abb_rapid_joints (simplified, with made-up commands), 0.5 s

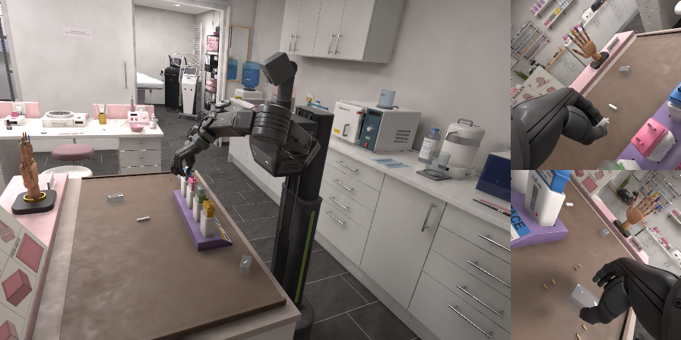R joints 104 86 -124 137 48 -48 49, 400 -270 905, 0 0 -100, 95 30 0, 47, tips 12 10 104, 17 69 105, 3 69 105, -10 70 102, -23 71 92. L joints 121 37 -112 127 69 -67 86, 463 68 1043, 1 0 -100, -99 17 -1, 7, tips 13 -28 104, 17 -47 106, 3 -46 106, -11 -40 102, -23 -42 92. Torso joints 705. Base. Camera 680 1060 1452, -42 -84 -35, -91 41 10
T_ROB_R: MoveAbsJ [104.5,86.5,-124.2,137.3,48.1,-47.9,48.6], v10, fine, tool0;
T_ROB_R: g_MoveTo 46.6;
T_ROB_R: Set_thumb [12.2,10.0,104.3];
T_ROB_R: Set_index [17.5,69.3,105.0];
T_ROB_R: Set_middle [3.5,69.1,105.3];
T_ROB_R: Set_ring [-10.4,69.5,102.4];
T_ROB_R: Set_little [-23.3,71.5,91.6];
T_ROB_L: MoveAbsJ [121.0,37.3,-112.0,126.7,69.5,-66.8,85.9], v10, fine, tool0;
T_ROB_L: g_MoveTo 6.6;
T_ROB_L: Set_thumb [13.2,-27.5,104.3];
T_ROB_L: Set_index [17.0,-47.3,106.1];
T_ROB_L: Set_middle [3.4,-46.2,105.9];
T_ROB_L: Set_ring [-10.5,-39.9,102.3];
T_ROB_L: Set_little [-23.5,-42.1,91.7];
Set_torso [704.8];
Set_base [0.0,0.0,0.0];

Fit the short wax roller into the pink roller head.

T_ROB_R: MoveAbsJ [104.6,86.4,-124.1,137.4,48.3,-48.1,48.7], v10, fine, tool0;
T_ROB_R: g_MoveTo 46.7;
T_ROB_R: Set_thumb [12.3,9.9,104.3];
T_ROB_R: Set_index [17.4,69.3,105.0];
T_ROB_R: Set_middle [3.5,69.2,105.2];
T_ROB_R: Set_ring [-10.4,69.3,102.4];
T_ROB_R: Set_little [-23.0,70.8,91.6];
T_ROB_L: MoveAbsJ [126.6,24.1,-115.9,130.9,71.1,-69.9,108.5], v150, fine, tool0;
T_ROB_L: g_MoveTo 0.0;
T_ROB_L: Set_thumb [14.7,-41.3,99.6];
T_ROB_L: Set_index [16.8,-39.1,103.1];
T_ROB_L: Set_middle [3.7,-40.9,103.6];
T_ROB_L: Set_ring [-10.5,-40.8,102.3];
T_ROB_L: Set_little [-23.4,-42.1,91.7];
Set_torso [704.0];
